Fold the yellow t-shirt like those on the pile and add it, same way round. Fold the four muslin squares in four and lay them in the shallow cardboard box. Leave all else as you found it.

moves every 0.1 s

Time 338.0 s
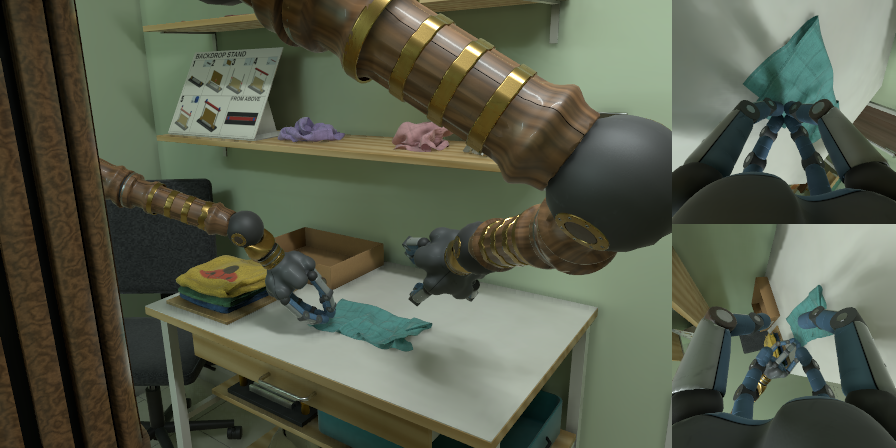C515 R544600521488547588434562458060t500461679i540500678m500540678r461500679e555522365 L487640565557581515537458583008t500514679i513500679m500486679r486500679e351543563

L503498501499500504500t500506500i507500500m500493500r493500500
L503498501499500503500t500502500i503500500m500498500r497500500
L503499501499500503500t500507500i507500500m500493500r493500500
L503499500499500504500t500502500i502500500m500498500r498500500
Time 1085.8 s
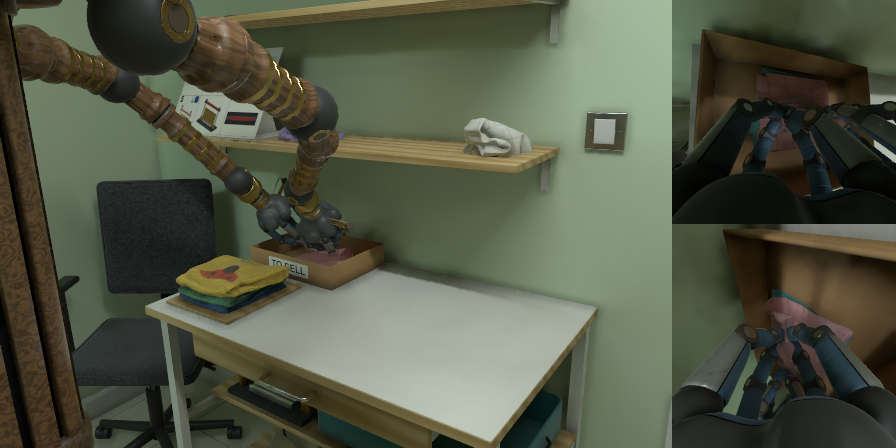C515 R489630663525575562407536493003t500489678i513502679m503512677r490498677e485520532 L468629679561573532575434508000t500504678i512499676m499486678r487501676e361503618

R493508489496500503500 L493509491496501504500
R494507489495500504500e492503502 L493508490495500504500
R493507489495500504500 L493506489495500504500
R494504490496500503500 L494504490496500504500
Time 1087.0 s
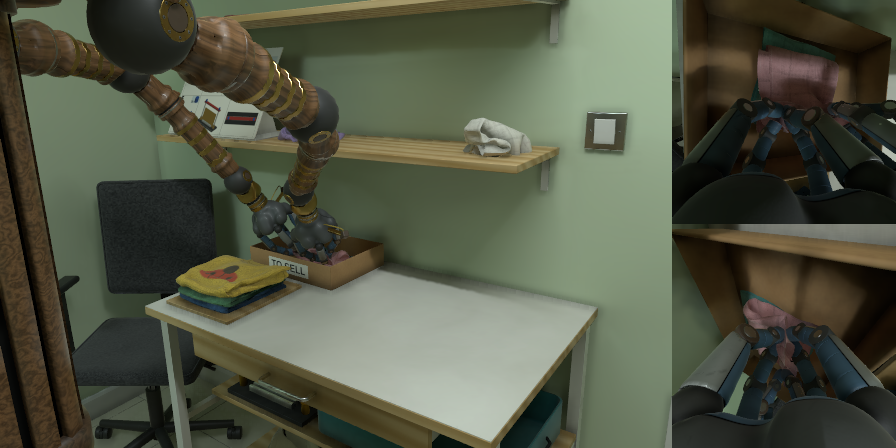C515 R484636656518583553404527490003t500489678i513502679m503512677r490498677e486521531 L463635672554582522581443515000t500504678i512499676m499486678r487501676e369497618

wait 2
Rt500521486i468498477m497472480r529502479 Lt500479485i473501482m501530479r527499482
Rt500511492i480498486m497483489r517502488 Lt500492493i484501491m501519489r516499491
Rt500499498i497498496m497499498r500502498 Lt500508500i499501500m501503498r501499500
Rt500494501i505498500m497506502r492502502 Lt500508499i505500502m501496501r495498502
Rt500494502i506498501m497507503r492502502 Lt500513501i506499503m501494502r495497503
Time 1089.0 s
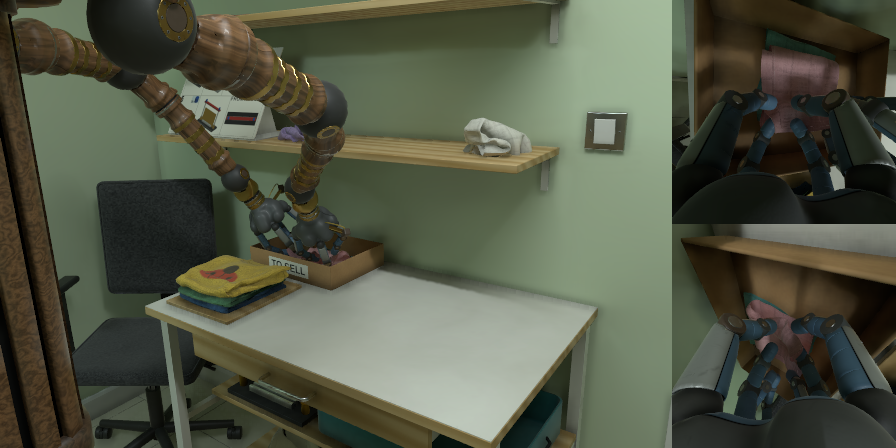C515 R485634654518583553404527490035t500472679i528500679m500527679r473500679e490518530 L461632672554582522581443515036t500528679i528500679m500472679r473500679e367495618

R499490492 L495489497
R499488491 L494488495
R498488491 L494488495500500499500
R498491492 L495491495
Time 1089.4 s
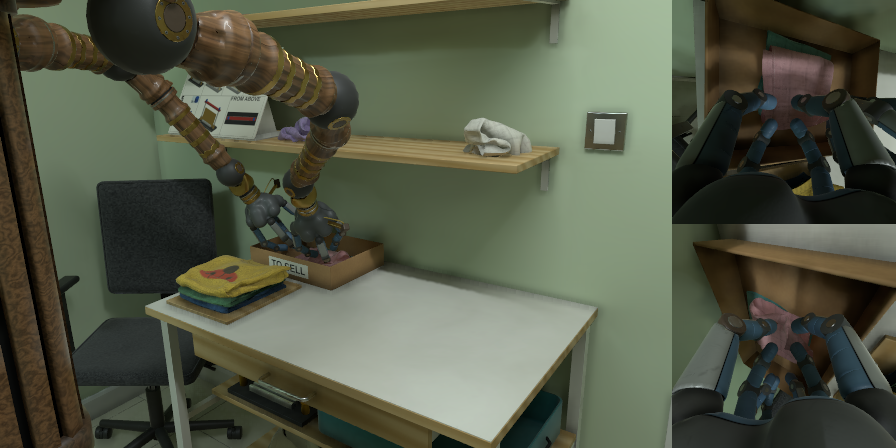C515 R485629651518583553404527490035t500472679i528500679m500527679r473500679e495514529 L458628671554581522580442515036t500528679i528500679m500472679r473500679e364490619

R498493494 L496494496
R497494495 L497494497e500499500
R498495494e499496502 L497494496e497501501
R498495494 L497495494e499499500
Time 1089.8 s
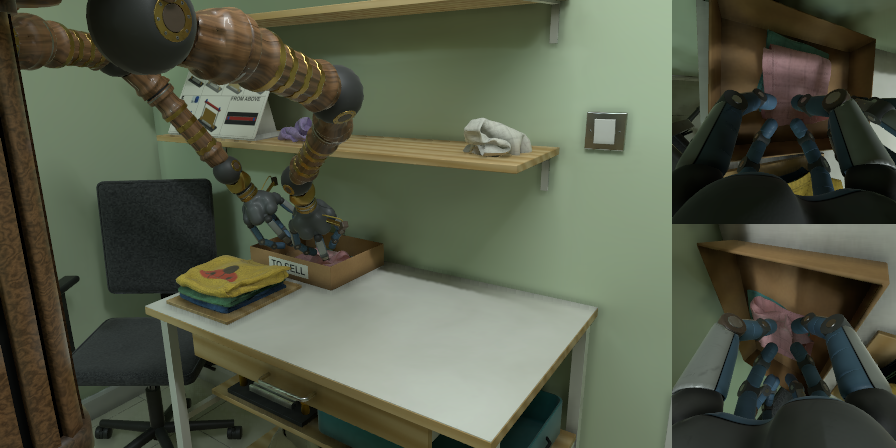C515 R484627649518583553404527490035t500472679i528500679m500527679r473500679e497511528 L457626670554581522580442515036t500528679i528500679m500472679r473500679e362487620

R498494494 L496496493500501501500e501499500
R498495494 L497496493e500501500
R498495495 L498494497500499500500
R497497495e498502501 L498495497e472521503
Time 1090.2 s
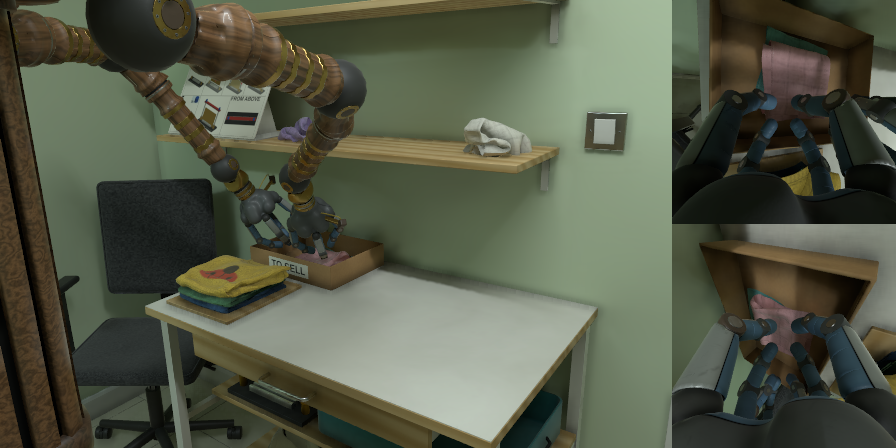C515 R483626648518583553404527490035t500472679i528500679m500527679r473500679e499509528 L456624668554581521580442515036t500528679i528500679m500472679r473500679e362484620

R498496495e501502500 L498495497501500500500e468524504
R498495495 L495495498e465523503
R497495494 L493490499e460521503
R494490490 L490482497e447523503
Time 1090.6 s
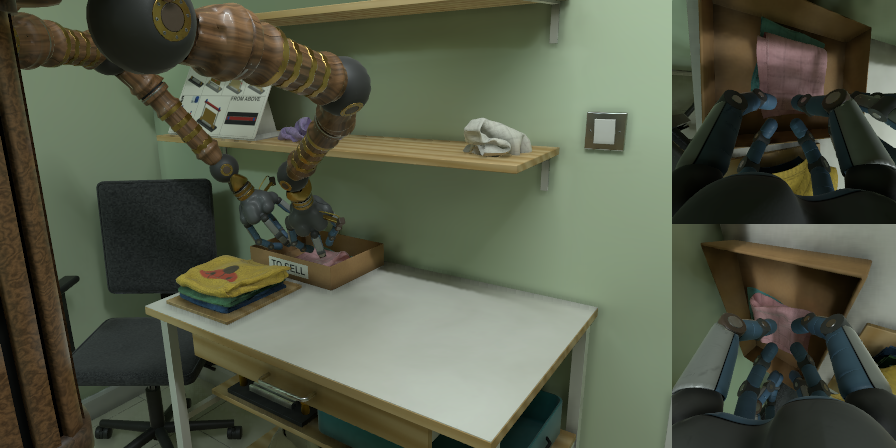C515 R481624646518583553404527490035t500472679i528500679m500527679r473500679e501508527 L455625665554582518581443515036t500528679i528500679m500472679r473500679e358486620

R490487486 L486479493e438529503
R490487486 L485476492e434528501
R491490488 L485475491e447520500
R494492492 L489480492
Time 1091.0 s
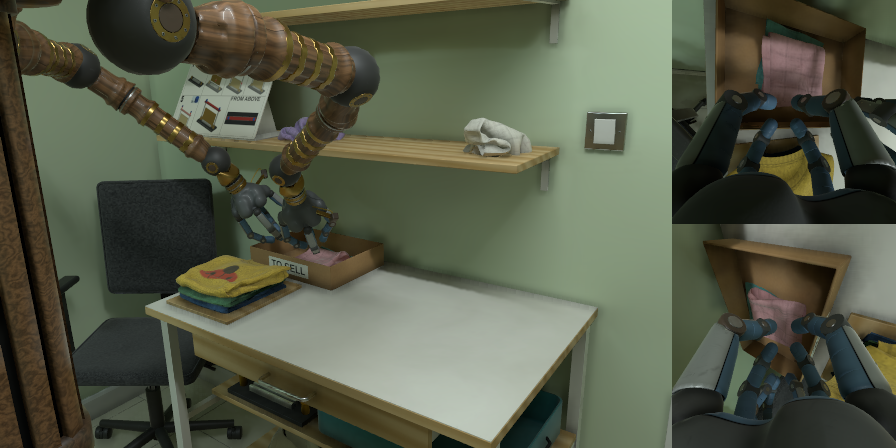C515 R477619641518583553404527490035t500472679i528500679m500527679r473500679e505503525 L449617662554581523580443515036t500528679i528500679m500472679r473500679e337493620

R497494495499500500500 L497492492
R500498497
R501500498
hold
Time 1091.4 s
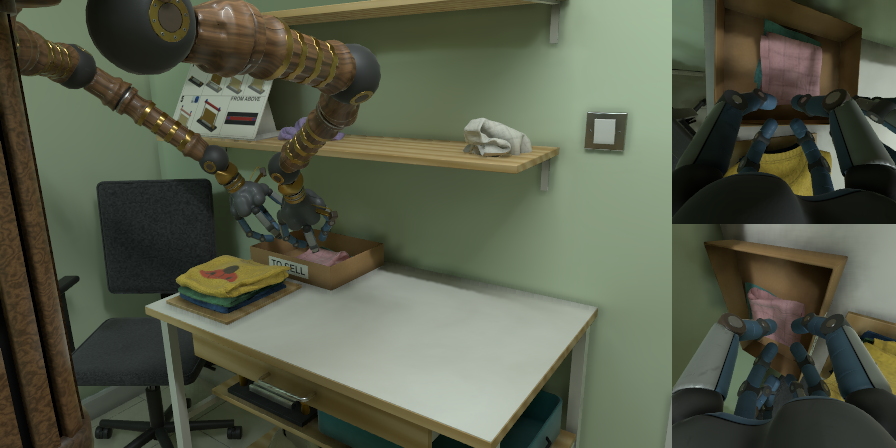C515 R477618640518583552404527490035t500472679i528500679m500527679r473500679e506502525 L450617661554581522580442515036t500528679i528500679m500472679r473500679e334493620

hold
hold
hold
R499499499 L499499497
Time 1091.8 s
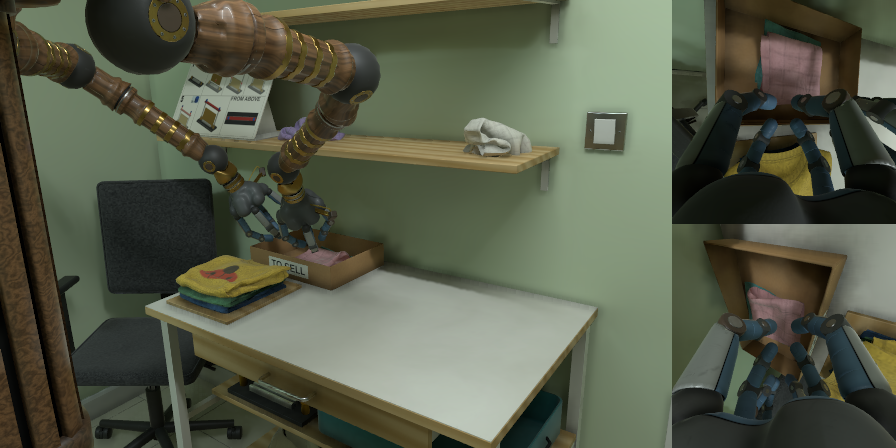C515 R477618640518583552404527489035t500472679i528500679m500527679r473500679e506502525 L449617661554581522580442515036t500528679i528500679m500472679r473500679e334493620

L500499496
hold
hold
R500498497 L499498497
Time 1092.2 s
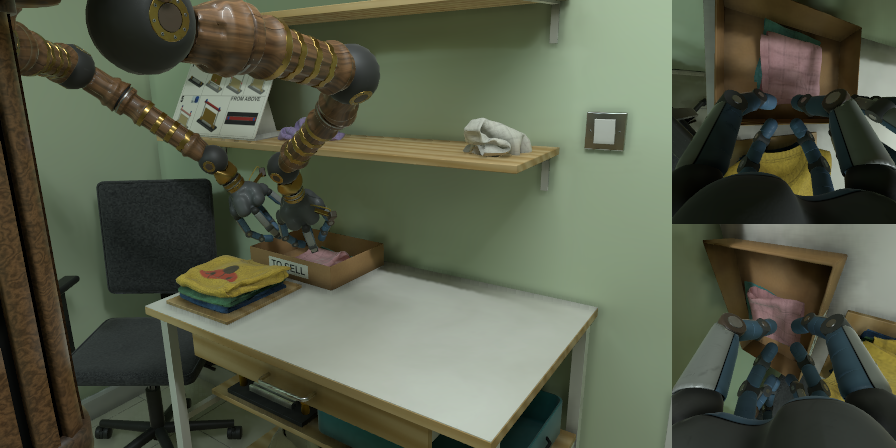C515 R477618640518583552404527489035t500472679i528500679m500527679r473500679e505502525 L449617661554581522580442515036t500528679i528500679m500472679r473500679e334494620

R499494492500500499500 L498495495499500499500
R498488485501499497500 L496490492498500497500
R496481477501499494500 L494484487498500496500
R495475472500499493500 L492481483497500495500
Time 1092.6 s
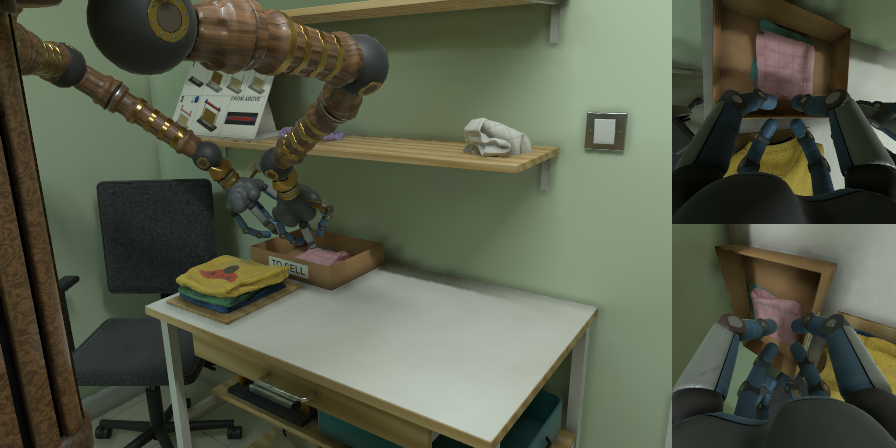C515 R476612633522582553406533489035t500472679i528500679m500527679r473500679e509498523 L448612657558579520578439516036t500528679i528500679m500472679r473500679e328492620

R495473471500498493500e509476496 L492482482496501494500
R495473472500498493500 L494484482496501493500
R495472474500499493500 L495486482495500494500
R495471475501498494500t500499500m500501500r499500500 L495488482495500494500r499500500
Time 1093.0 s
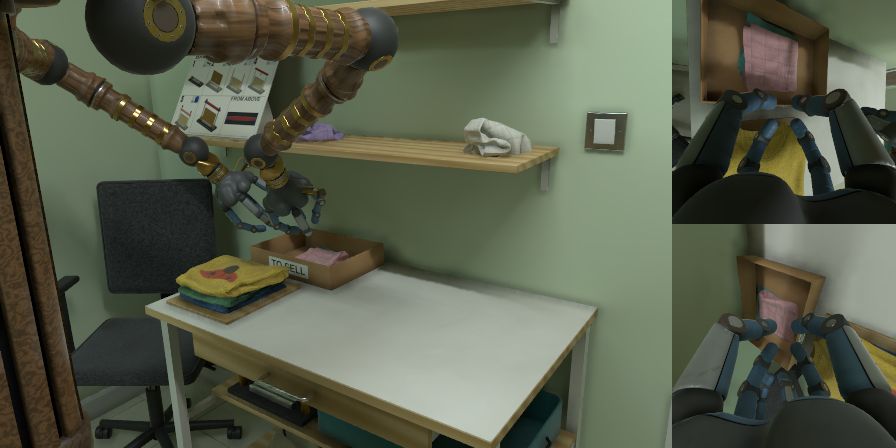C515 R473600621529578555411543486035t500472679i528500679m500527679r473500679e514488520 L445605650565574515571433520036t500528679i528500679m500472679r472500679e318490618

R495469475502498496500 L496490481495501493500
R494468474503498498500e510477490 L496491481494501493500
R494467474503497498500 L497491481494500494500
R495467475503497498500t500499500i501500500m500501500r499500500 L498493480494500494500t500501500i501500500m500499500r499500500
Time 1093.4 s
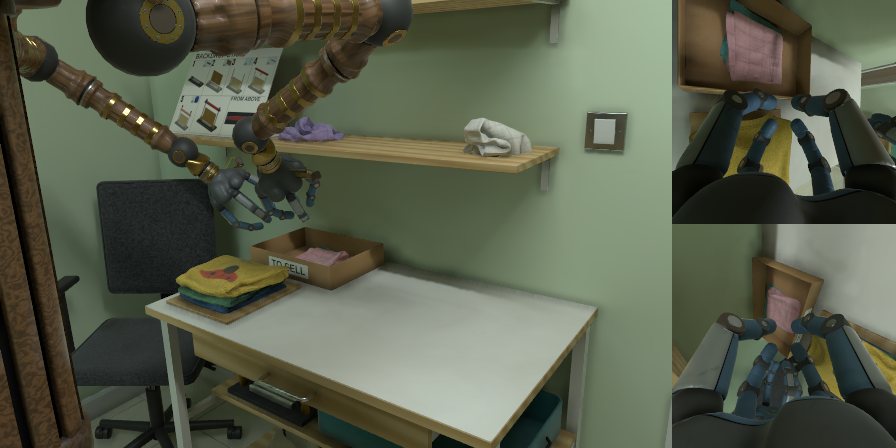C515 R471585610529574560413547485037t500471679i528500679m500528679r472500679e519477515 L444601642573568509564428526036t500528679i528500679m500472679r472500679e313488617

R494466478503497498500 L499494478494500493500
R495466481503497498500e506476490 L499493479494500493500t500501500
R497465486504497498500e505475490 L499494478494500493500
R498465491504497498500t500499500i501500500m500501500r499500500 L500494478494500493500t500502500i502500500m500498500r499500500
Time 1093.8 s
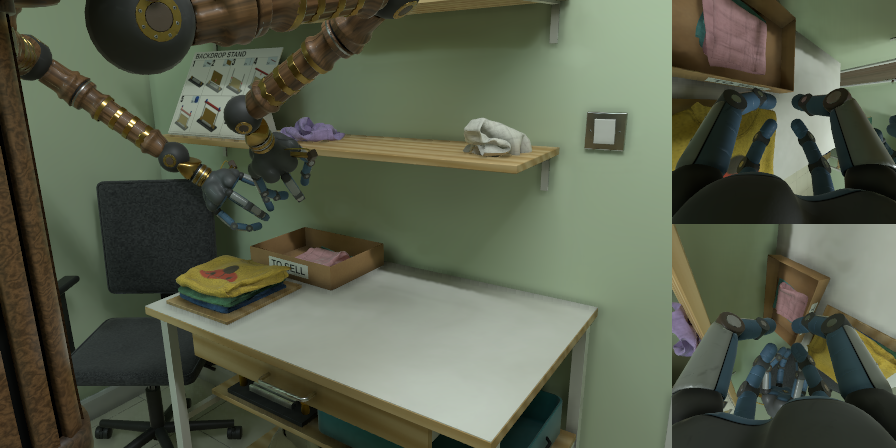C515 R469570603528570566415550483038t500471679i529500679m500529679r471500679e523466510 L444598633580560503556424533038t500529679i529500679m500471679r471500679e310487616

R498463496502497499500 L501494476493500493500e503498501
R497460501502497499500 L502493476492499493500r498500500e503499501
R495458503502497499500 L502494475491499493500e504502501
R493457505502497499500 L502494475492499493500t500501500i501500500m500499500e504503501
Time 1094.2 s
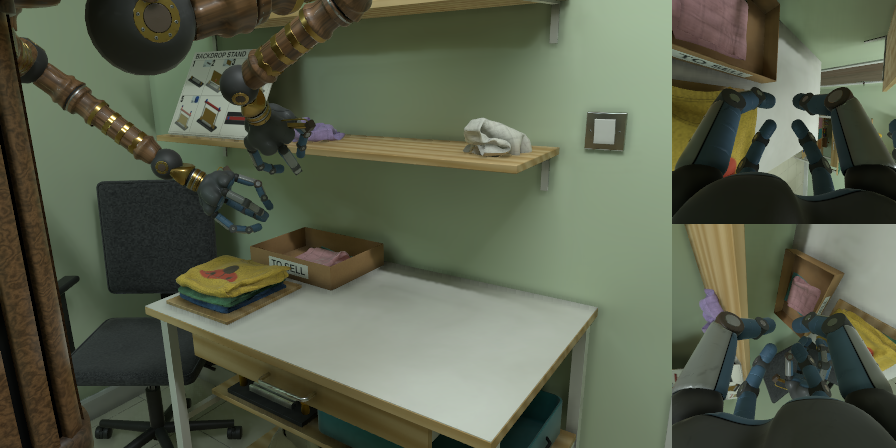C515 R467552604526567569417552481040t500470679i530500679m500530679r470500679e524454505 L445595623586551498547423543042t500531679i531500679m500469679r469500679e307489615

R490458506502497499500e502488492 L503495474492499492500r499500500e502507499
R489461507502496499500i501500500m500501500r499500500e505499493 L504495474491499492500t500501500i502500500m500498500r499500500e500511499
R490468508503496499500e505505497 L504495474491500493500t500501500m500499500r499500500e499512500
R490475509503497499500e504510500 L503495474492500493500t500501500m500498500r498500500e500512499
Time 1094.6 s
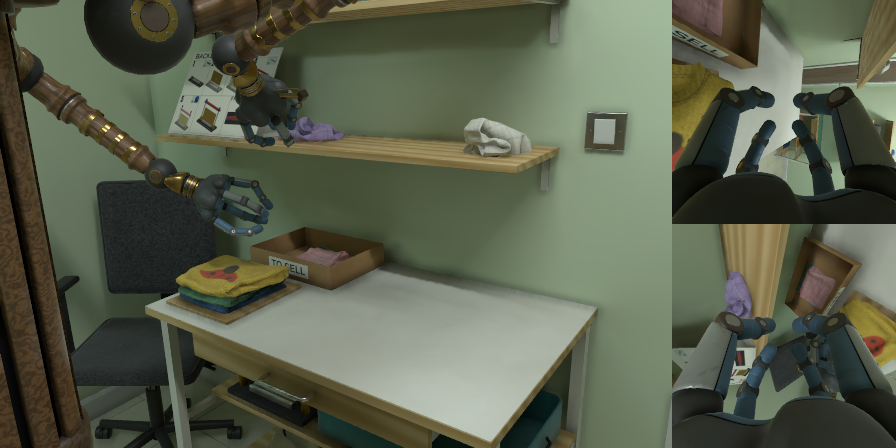C515 R462537608523565572419554478041t500470679i530500679m500530679r470500679e525450502 L447593612591541493538425554045t500532679i532500679m500468679r468500679e305494613

R491482514502498500500e499508506 L503496474491499493500t500501500m500499500e501513500
R493486521 L503496475490498493500t500502500i501500500m500498500r498500500e503513499
R496488529500498500500 L502497474490498493500m500499500e503513499
R499489535 L502497474490499493500i502500500m500499500e501515498
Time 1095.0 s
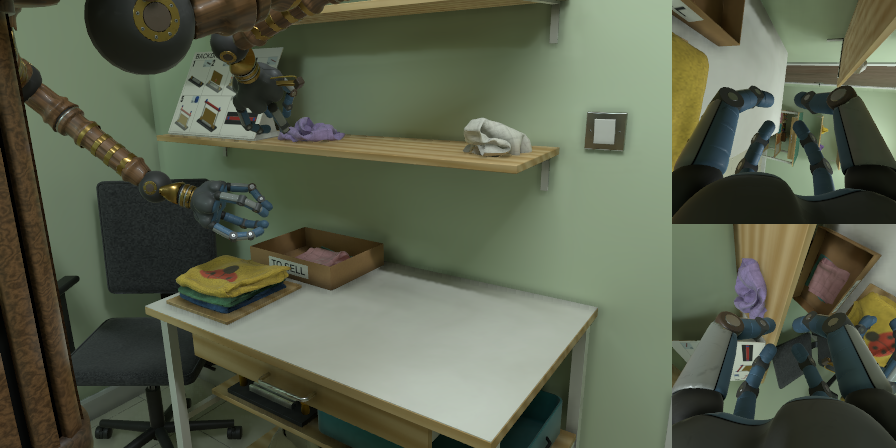C515 R460531620522565573419554476041t500470679i530500679m500531679r469500679e522450506 L448591601595529490528430566048t500534679i533500679m500466679r466500679e303500612

R501492536501499500500 L503497477491499494500m500499500e502515498
R501494534501499500500 L502497480492499495500e502513498
R502497526 L502498483494500496500e503510499
R501498517501499500500 L502498488496500497500e504507500
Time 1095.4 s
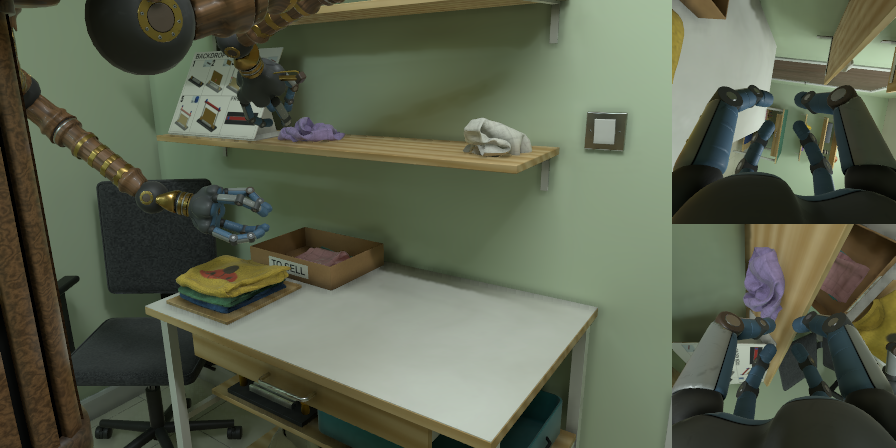C515 R460529634521564574420554475041t500470679i530500679m500531679r469500679e517452512 L449590594597521489522436573049t500534679i535500679m500466679r466500679e302507610

R501499507 L501499493498500499500e505503501
Le504501501
R500499498
hold
hold
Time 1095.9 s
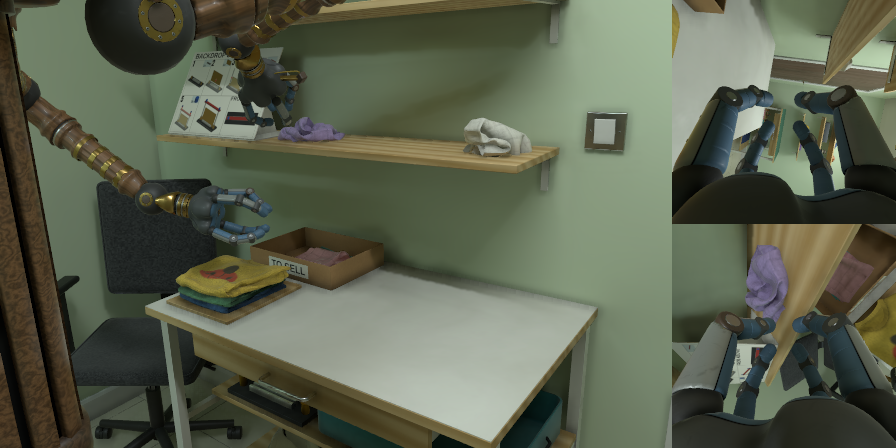C515 R460529635521564574420554475041t500470679i530500679m500531679r469500679e516452513 L449590593597520488522437574049t500534679i535500679m500466679r466500679e302508610

hold
R501499498 L501499499
R502499498 L501499499
L501499499
hold
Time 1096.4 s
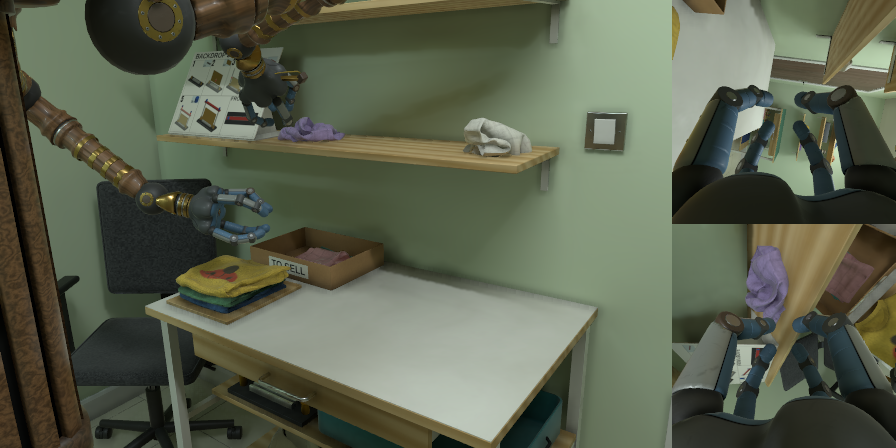C515 R460529636520564574420554475041t500470679i530500679m500531679r469500679e516452513 L450590593597520488522437574049t500534679i535500679m500466679r466500679e302508610

hold
hold
R500500505499501501500t500499500i501500500m500501500r499500500
R500500512498503501500t500498500i502500500m500502500r498500500
R500500520497504501500
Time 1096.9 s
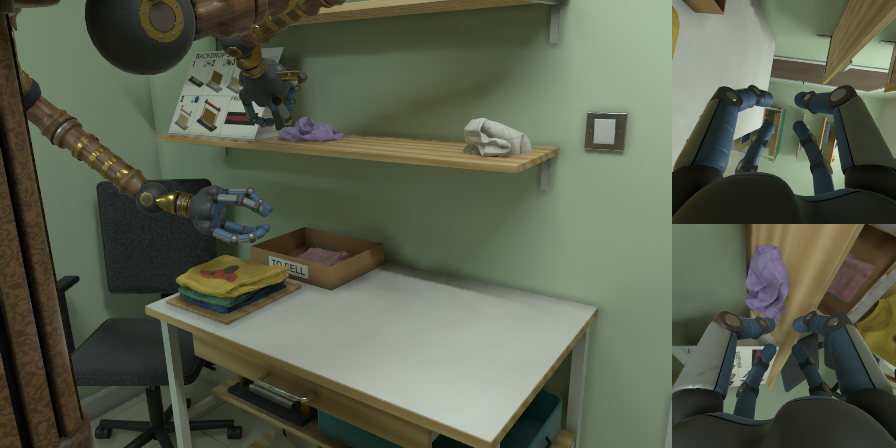C515 R460529638521565573419553476043t500469679i531500679m500531679r469500679e514453515 L450590593597520488522437574049t500534679i535500679m500466679r466500679e302508610

R500502525496505502500t500498500i502500500m500502500r498500500
R501504525496506502500
R501505523497506501500t500498500i502500500m500502500r498500500
R502505521497506501500
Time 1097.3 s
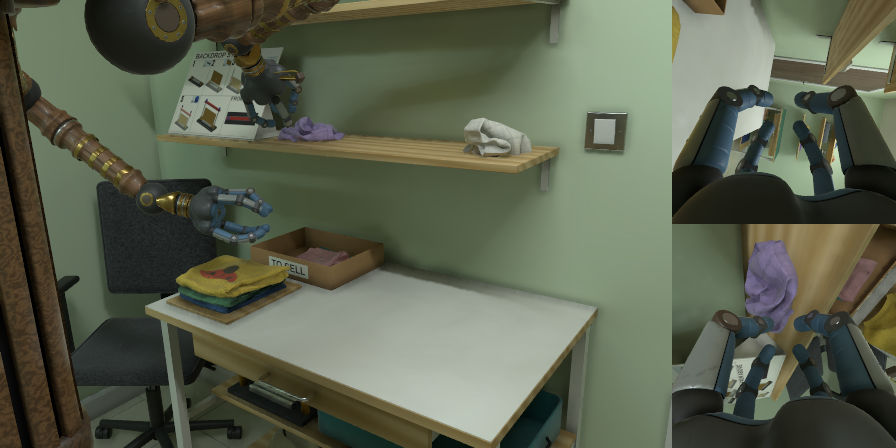C515 R460531650526570566416550480047t500467679i533500679m500533679r467500679e506457524 L450590593597520488522437574049t500534679i535500679m500466679r466500679e302508610

R502506519496506502500t500498500i502500500m500502500r498500500e478512519
R502508518497506502500e477512519
R503508518497506501500t500498500i502500500m500502500r498500500e476512518
R504509516497505501500
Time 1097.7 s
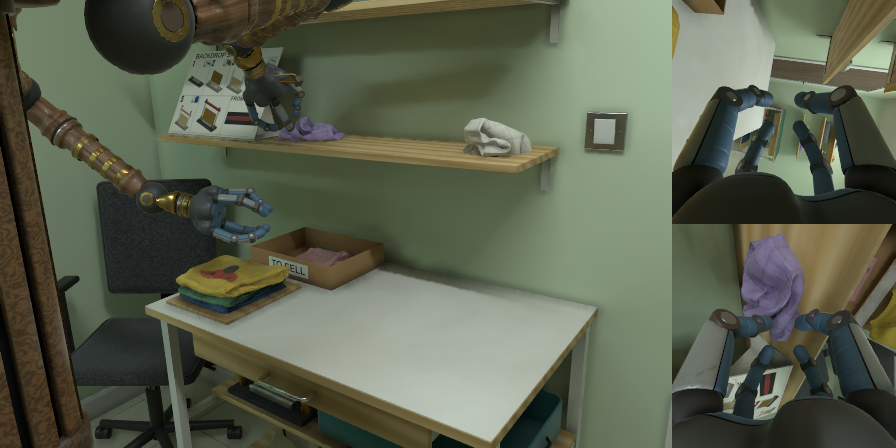C515 R461535659530575559413546485051t500465679i535500679m500535679r465500679e496461531 L450590593597520488522437574049t500534679i535500679m500466679r466500679e302508610

R504511514497504501500
R504512511499503501500
R503513508
R503511504
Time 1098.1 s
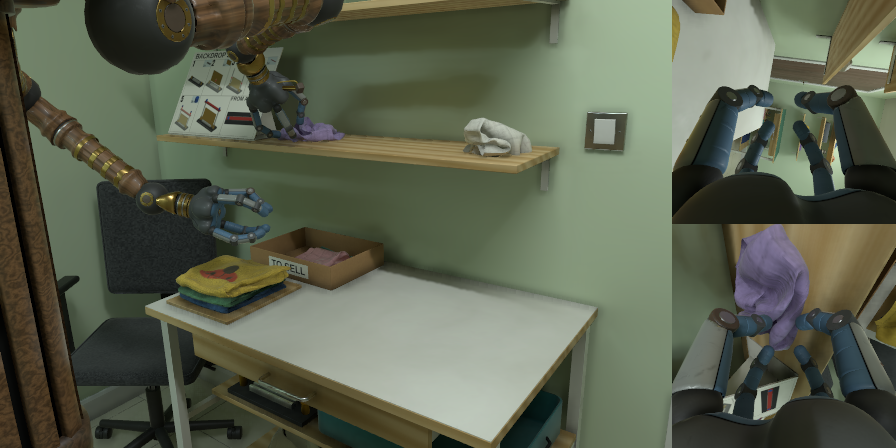C515 R463542665531577555411545487053t500464679i536500679m500536679r464500679e490467535 L450590593597520488522437574049t500534679i535500679m500466679r466500679e302508610

R502507502
R501503500
hold
hold
hold
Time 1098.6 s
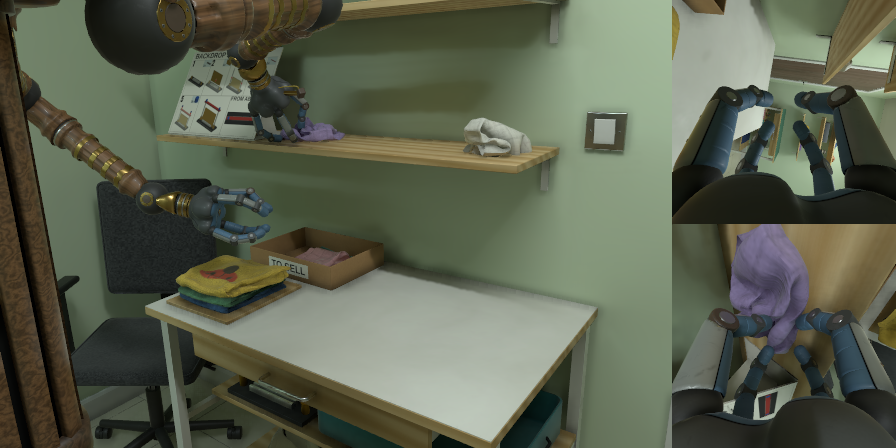C515 R463544666531577556411545488053t500464679i536500679m500536679r464500679e490469536 L450590593597520488522437574049t500534679i535500679m500466679r466500679e302508610

hold
hold
R501498498
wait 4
R500500498
R500501498
R500501498
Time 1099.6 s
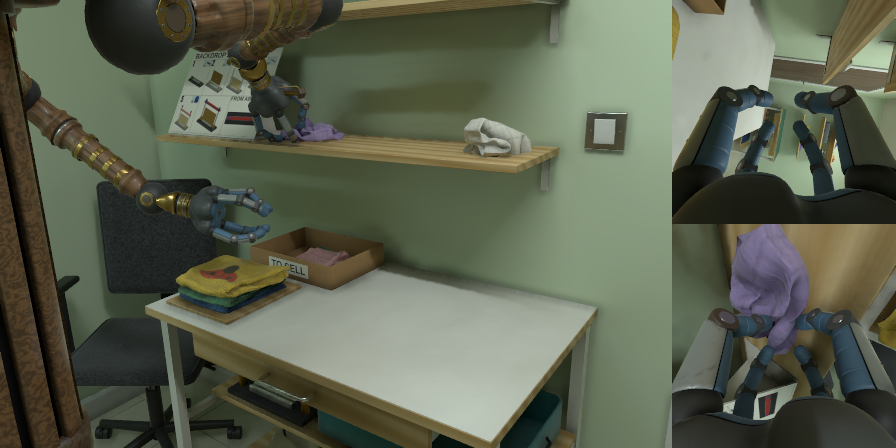C515 R463544666531577556411545488053t500464679i536500679m500536679r464500679e490469536 L450590593597520488522437574049t500534679i535500679m500466679r466500679e302508610

hold
R500500498
hold
Ri501501500m500501500
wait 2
R500500497t500502499i498501499m500498499r502500499
R500501497t500507497i490501496m500490496r510500496
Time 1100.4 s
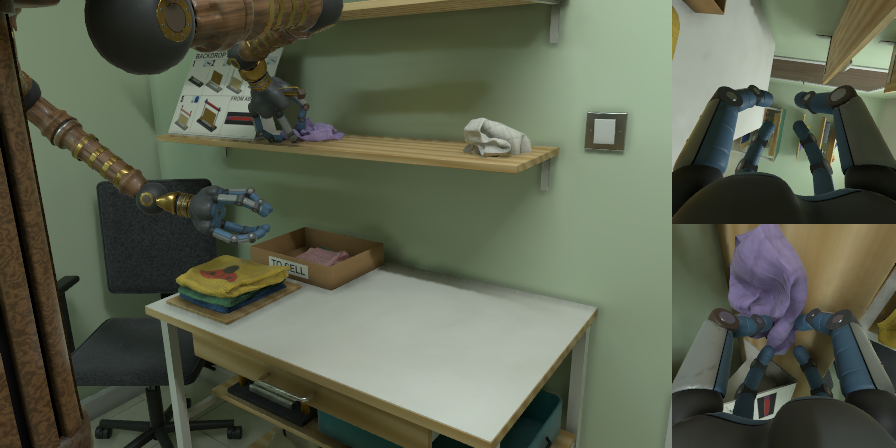C515 R463545666531577556411545488050t500465678i534499678m499534678r465500678e490470536 L450590593597520488522437574049t500534679i535500679m500466679r466500679e302508610

R500501497t500515494i480501491m501479491r521500491
R499500497t500521490i471500485m501471485r529500485
R499499497t500518491i476500487m500475486r525500486
R499500497t500511495i485500493m500485492r515500492
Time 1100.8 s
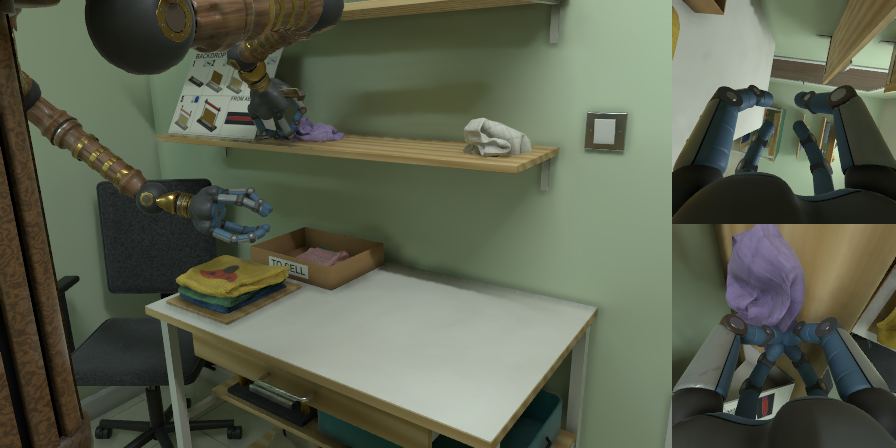C515 R463545666531577556412545488004t500486669i510499666m500510667r490499666e490470536 L450590593597520488522437574049t500534679i535500679m500466679r466500679e302508610

R500500496t500506498m500490496r509501496
R500500496t500487510i516501512m500515512r484501512
R500500497t500489509i514501511m500514511r486501511
R499500497t500493507i510501509m500510508r489501509
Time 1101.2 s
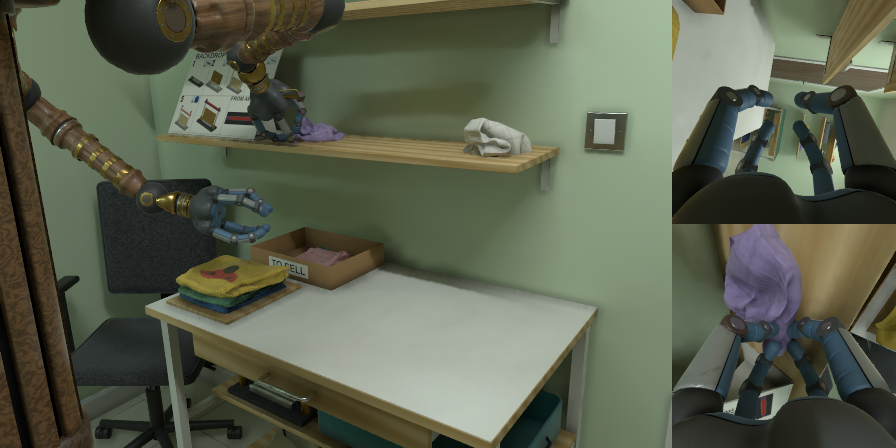C515 R463546665531577556412545488025t500476678i521499677m500521678r478500677e491470535 L450590593597520488522437574049t500534679i535500679m500466679r466500679e302508610

R499500497t500502502r498501503
R499500497t500508496i490501495m500489495r511500495
R499501496t500514493i481501490m500480490r520500490
Rt500509495i486500493m500485493r514500493
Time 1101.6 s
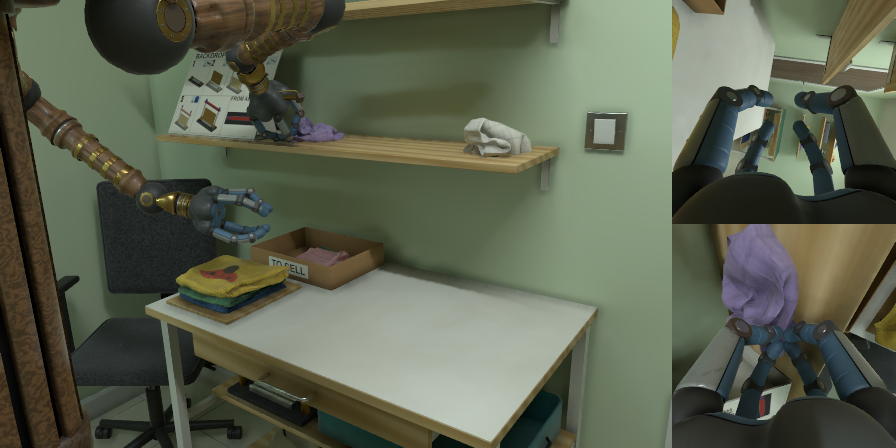C515 R462547664531577556411545488004t500486674i511500673m500511673r489499673e491470535 L450590593597520488522437574049t500534679i535500679m500466679r466500679e302508610

R499500497
R499500497t500503499i494501497m500493497r506501497
Rt500504498i493501496m500492496r507501496
Ri492501495m500491495r508501495
Rt500505497i491501495m500491494r509501495
Ri490501495m500490494r510501495
Rt500506497i490501494
Ri490501494m500489494r510501494
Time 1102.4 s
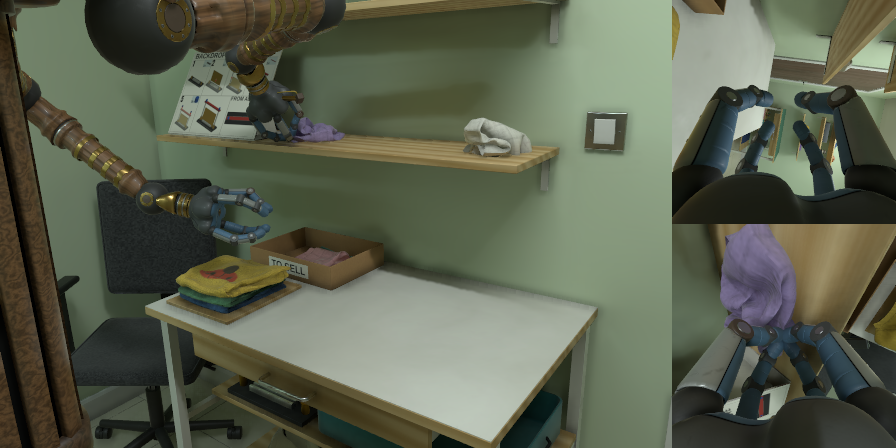C515 R462547664531577556411545488002t500488675i509499674m500509674r490499674e491470535 L450590593597520488522437574049t500534679i535500679m500466679r466500679e302508610

Rt500507496i489501493m500488493r511501493
Rt500507496i488501492m500487492r512501492
Rt500508496i487501492m500486492r513501492
Rt500508495m500486491
Rt500509495i486501491m500485491r514501491
R500498498t500510494i485501490m500484489r515501490
R499494497i484501490r516501490
R499490496t500510494m500483489
R499485496t500511493i483501489m500483488r517501489
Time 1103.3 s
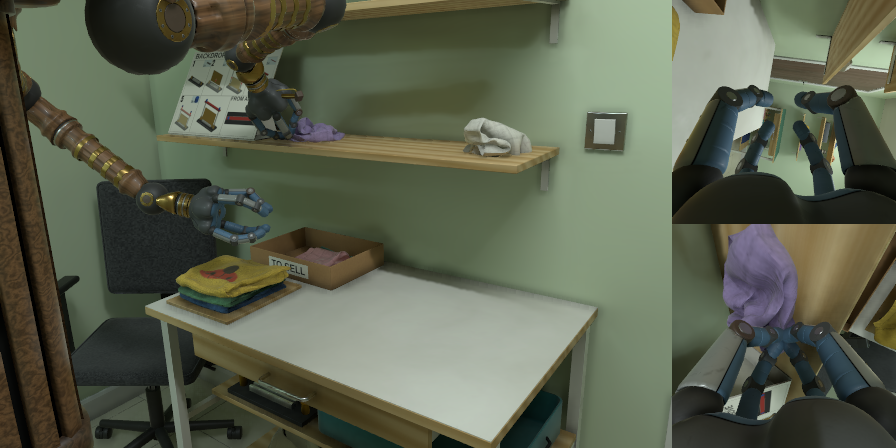C515 R462545664531577556412545488001t500488675i509499674m500509674r490499674e491469535 L450590593597520488522437574049t500534679i535500679m500466679r466500679e302508610

R498481495i482501488m500482488r518501488
R498480493501500499500t500513492i480501486m500480486r520501487e499489499
R498482492502500498500t500515490i478501484m500477483r522501484e500489498
R499485493t500498504i504501505m500504505r496501505e500492498
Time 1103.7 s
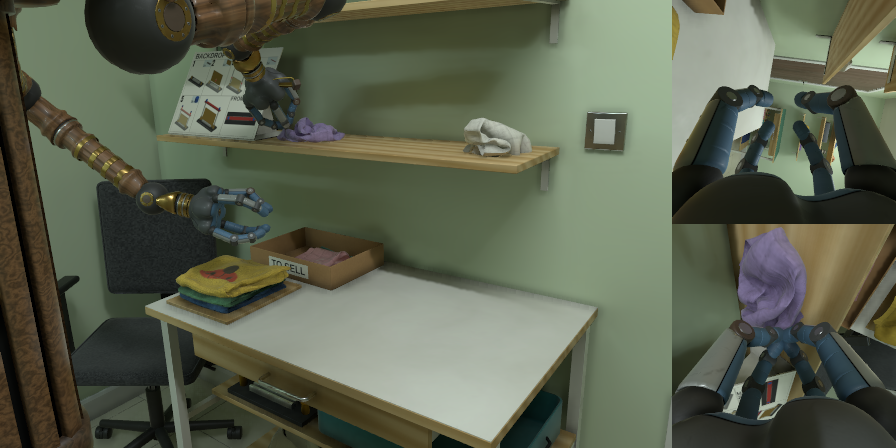C515 R461537662532575557412546488001t500488675i509499674m500509674r491499674e493464533 L450590593597520488522437574049t500534679i535500679m500466679r466500679e302508610

R500493495e499499500
Rt500500503i502501504m500502504r498501504
Rt500504500i497501501m500496501r503501501
Rt500506500i495500500m500494500r505501500
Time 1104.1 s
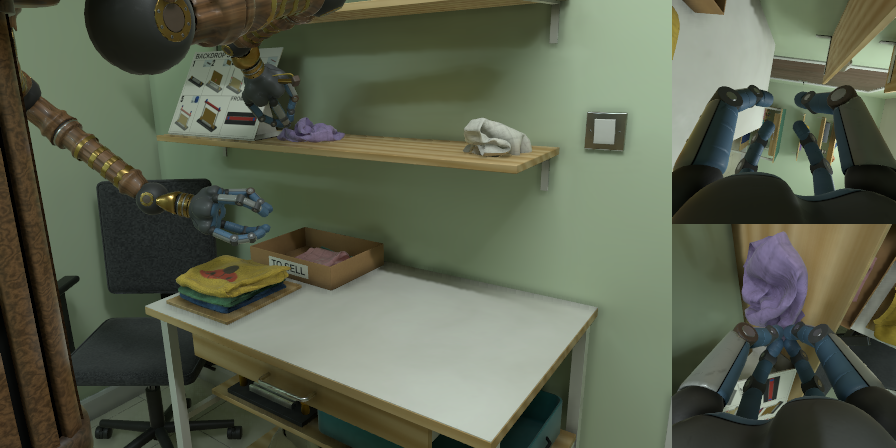C515 R461535661532575557412547488006t500487679i513500679m500513680r487500679e493463533 L450590593597520488522437574049t500534679i535500679m500466679r466500679e302508610

Rt500502500i499500500m500498500r501500500
R501497498t500499499i502500499m500502498r499500499
R503495498500499500500t500502499i498500499m500498498r502500499
R505493498501498500500t500497499i503500499m500503499r497500499
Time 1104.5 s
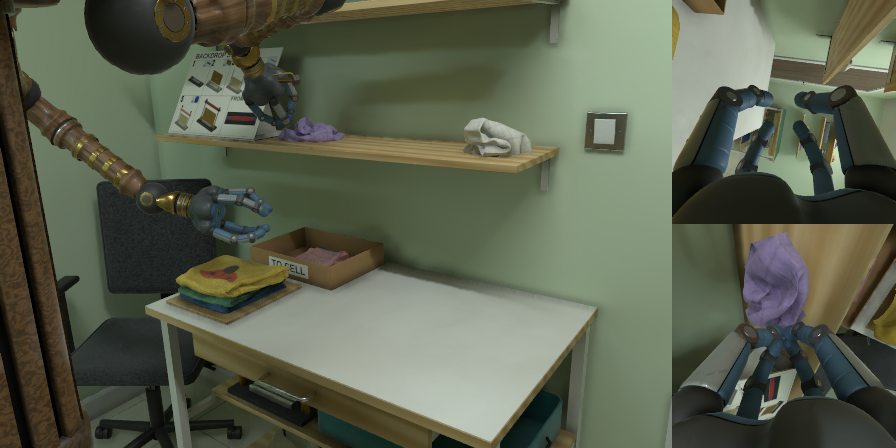C515 R461535661532575557412547488006t500487679i513500679m500513679r487500679e493462533 L450590593597520488522437574049t500534679i535500679m500466679r466500679e302508610

R506492498501498500500t500500499i500500499m500500499r500500499
R507492499501498500500t500495499i506500499m500505499r495500499
R507493500501498500500t500499500i501500500m500501500r499500500
R507493500501498500500t500494500i506500500m500506500r494500500
